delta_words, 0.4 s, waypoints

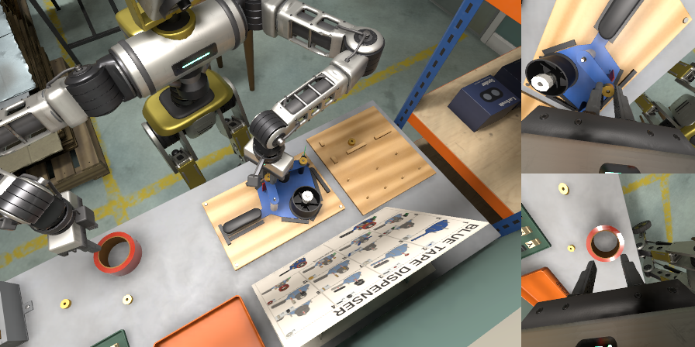R -393 655 187, 0 100 0, -36 0 93, 44. L -3 719 363, -1 100 0, -81 -1 58, 21. Base. Camera 1659, -3 89 46, 100 3 0

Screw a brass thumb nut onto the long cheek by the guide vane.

R right 0 L right 0 tipaway 1 ccw 37 open 11 B500500500
